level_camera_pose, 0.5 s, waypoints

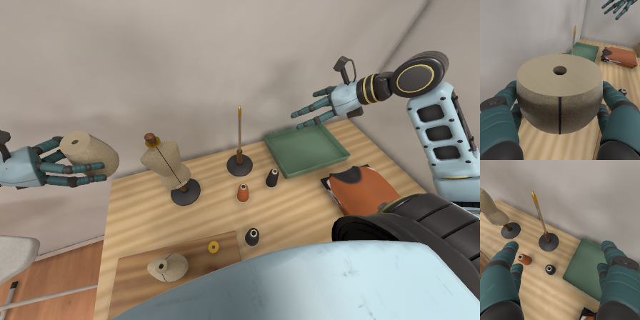R 208 305 399, -53 70 47, 66 0 75, 112, tips 19 -66 131, 19 66 131, -19 66 131, -19 -66 131. L -372 322 235, 65 46 61, 69 0 -73, 106, tips 19 60 132, 19 -62 132, -19 -63 131, -19 62 132. Base. Head -19 55. Camera 730, 0 82 57, 100 0 0
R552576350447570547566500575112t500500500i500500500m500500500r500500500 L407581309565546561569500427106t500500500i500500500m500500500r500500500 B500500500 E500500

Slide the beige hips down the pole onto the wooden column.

L430559337554545571580500439091t500489503i500517504m500520504r500482504
